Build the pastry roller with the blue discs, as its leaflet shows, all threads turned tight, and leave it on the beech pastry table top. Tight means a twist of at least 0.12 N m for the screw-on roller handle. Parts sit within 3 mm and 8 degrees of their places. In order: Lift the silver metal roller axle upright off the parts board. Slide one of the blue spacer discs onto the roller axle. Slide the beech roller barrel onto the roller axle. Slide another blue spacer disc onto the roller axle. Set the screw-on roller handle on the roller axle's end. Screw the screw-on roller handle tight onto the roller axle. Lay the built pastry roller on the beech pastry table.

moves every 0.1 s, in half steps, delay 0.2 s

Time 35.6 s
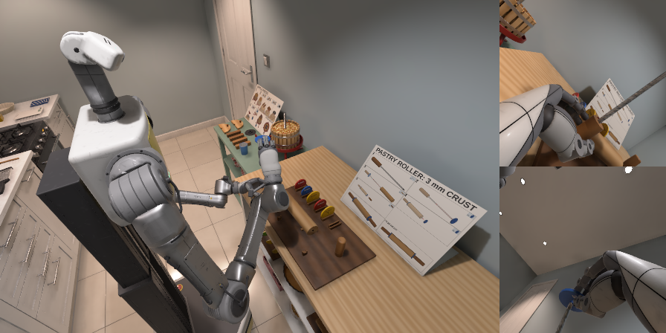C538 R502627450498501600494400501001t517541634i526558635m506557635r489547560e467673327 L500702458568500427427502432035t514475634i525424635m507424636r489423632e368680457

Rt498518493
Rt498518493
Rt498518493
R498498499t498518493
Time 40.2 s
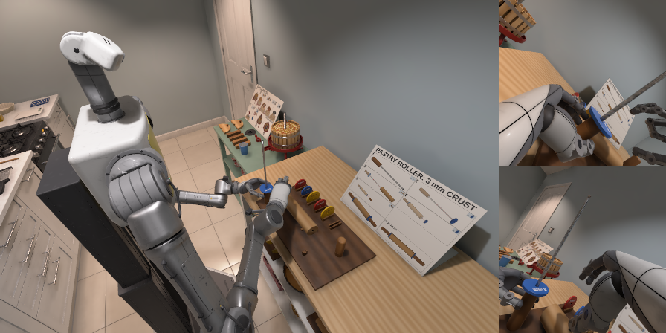C538 R517681435517579560541439568069t512509634i526593635m507594635r489544571e475660305 L500702458568500427427502432035t514475634i525424635m507424636r489423632e368680457

R522504506475526515500
R518508508476526514500
R518508508476526514500
R519508507475526515500
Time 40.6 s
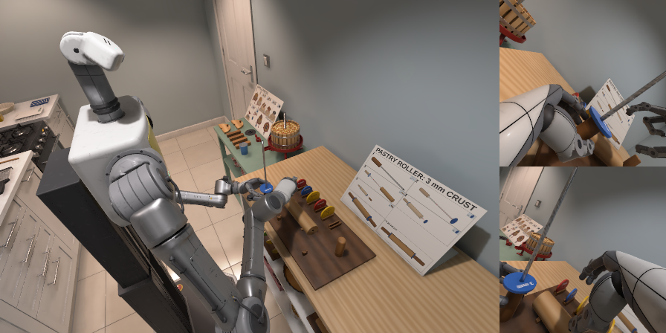C538 R522682434517589542560457567069t512509634i526593635m507594635r489544571e483659311 L500702458568500427427502432035t514475634i525424635m507424636r489423632e368680457

R519510507476526516500e537498559
R521510508477526515500e535496562
R521510508476526514500
R521510508475526515500
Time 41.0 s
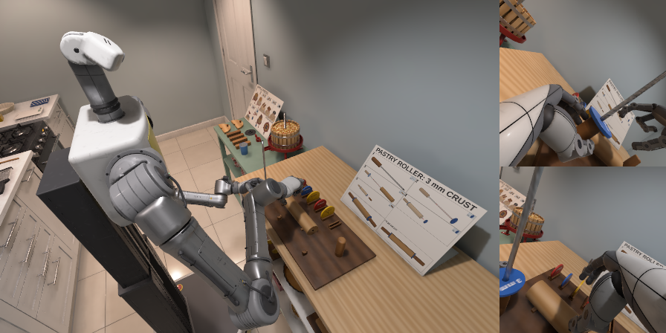C538 R527685434511597523577476560069t512509634i526593635m507594635r489544571e490659323 L500702458568500427427502432035t514475634i525424635m507424636r489423632e368680457

R519514507477524515500
R517520507481520512500
R511528504486514508500
R506534501491508504500
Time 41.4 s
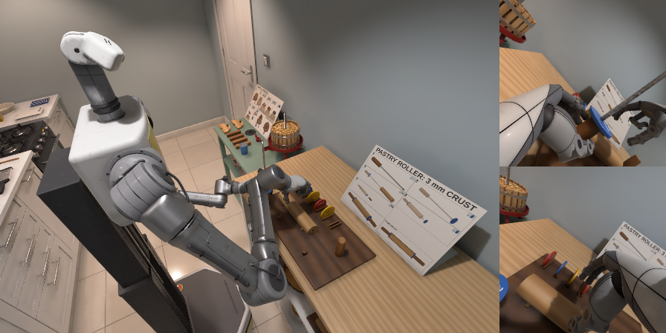C538 R531688435503600506588495547069t512509634i526593635m507594635r489544571e494659336 L500702458568500427427502432035t514475634i525424635m507424636r489423632e368680457

R502534501495504501500
R498528499
R498516499
R498506499
